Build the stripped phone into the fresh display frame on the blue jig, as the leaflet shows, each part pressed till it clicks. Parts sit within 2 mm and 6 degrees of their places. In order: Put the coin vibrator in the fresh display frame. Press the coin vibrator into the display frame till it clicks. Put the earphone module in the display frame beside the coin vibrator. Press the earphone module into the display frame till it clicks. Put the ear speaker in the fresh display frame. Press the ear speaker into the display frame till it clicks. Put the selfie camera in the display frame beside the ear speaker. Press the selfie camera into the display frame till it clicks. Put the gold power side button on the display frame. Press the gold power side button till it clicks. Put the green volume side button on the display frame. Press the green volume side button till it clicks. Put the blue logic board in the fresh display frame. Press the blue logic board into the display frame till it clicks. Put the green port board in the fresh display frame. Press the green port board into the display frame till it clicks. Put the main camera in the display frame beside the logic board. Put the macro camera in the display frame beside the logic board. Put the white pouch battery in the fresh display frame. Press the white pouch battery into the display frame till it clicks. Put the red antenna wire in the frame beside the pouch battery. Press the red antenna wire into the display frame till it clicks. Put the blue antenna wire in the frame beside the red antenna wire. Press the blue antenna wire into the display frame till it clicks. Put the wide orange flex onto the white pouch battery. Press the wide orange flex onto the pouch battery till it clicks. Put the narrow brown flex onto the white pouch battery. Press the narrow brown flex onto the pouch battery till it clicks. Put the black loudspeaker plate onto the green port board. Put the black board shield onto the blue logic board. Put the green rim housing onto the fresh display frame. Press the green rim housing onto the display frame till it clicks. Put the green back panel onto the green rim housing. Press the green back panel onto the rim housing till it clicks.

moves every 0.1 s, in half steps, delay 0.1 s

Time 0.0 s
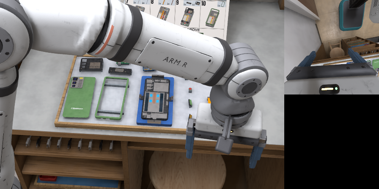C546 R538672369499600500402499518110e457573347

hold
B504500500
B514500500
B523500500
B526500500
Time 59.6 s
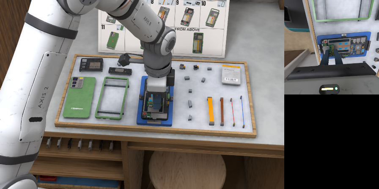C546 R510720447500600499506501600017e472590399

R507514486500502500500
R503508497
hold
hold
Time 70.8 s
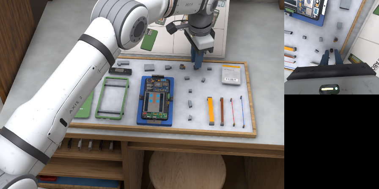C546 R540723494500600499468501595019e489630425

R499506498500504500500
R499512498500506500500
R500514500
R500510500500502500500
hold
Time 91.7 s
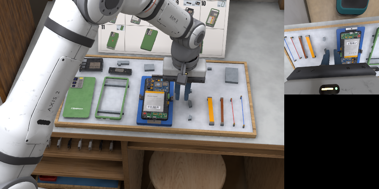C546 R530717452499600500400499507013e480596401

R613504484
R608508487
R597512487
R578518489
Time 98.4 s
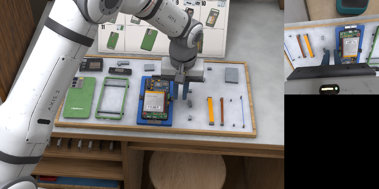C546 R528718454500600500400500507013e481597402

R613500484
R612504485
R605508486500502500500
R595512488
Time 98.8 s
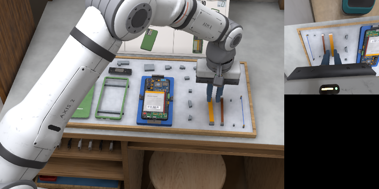C546 R551718451499600500400499508013e493606401

R578516489
R559520491
R535518495
R517514499
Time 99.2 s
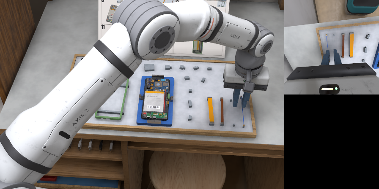C546 R568721448499600500400499509013e503616401

R504508500
hold
hold
R500498500
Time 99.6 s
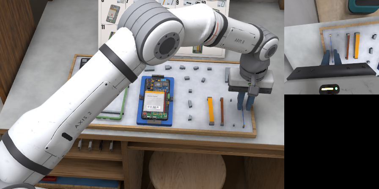C546 R570723448499600500400499509013e504618401

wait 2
R500508500
R500514500
R500516500
R500510500
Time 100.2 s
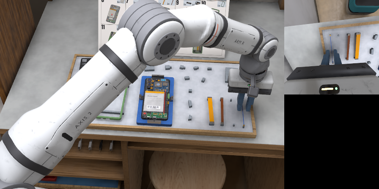C546 R570725448499600500400499509013e505619401

hold
hold
R500500500500500500487
hold
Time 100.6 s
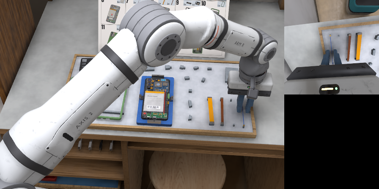C546 R570726448499600500400499509013e505620401

hold
hold
hold
R500492500
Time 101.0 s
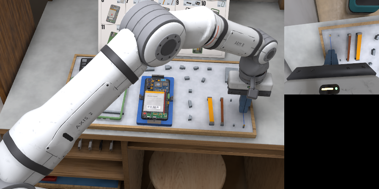C546 R570726448499600500400499509000e505620401

R496484500
R481474502
R460468505
R432470511
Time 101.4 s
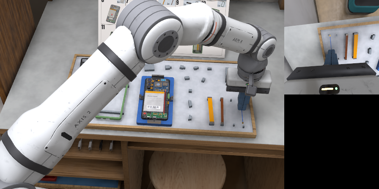C546 R568723448499600500400499509000e504618401

R407478513
R393486515
R390490514500498500500
R390496514
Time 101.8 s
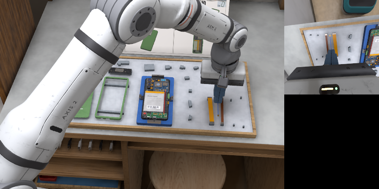C546 R549718451500600500400500509000e493606401

R390500514
R396504514
R405508514
R422514511
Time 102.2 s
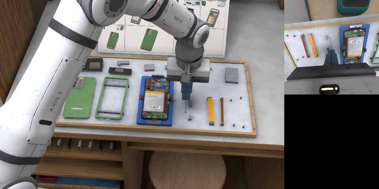C546 R527719454500600500400500508000e482598402

R441516509
R465514505501498502500
R483512501
R494508501
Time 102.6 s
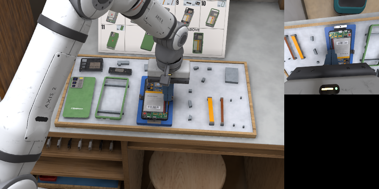C546 R517722456500600500400500507000e476596404

hold
hold
hold
R502502499
R500506500
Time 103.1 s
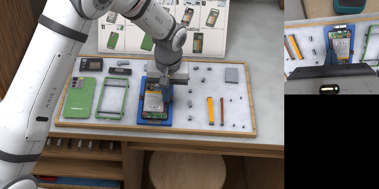C546 R516722456499600500400499507000e476596404

R500508500
R500506500499500498510
R500502500499500498507
hold
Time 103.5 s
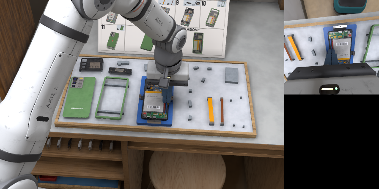C546 R516724456500600500400500507000e477597405

R499500498
hold
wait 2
R500496500
R500494500500500500495
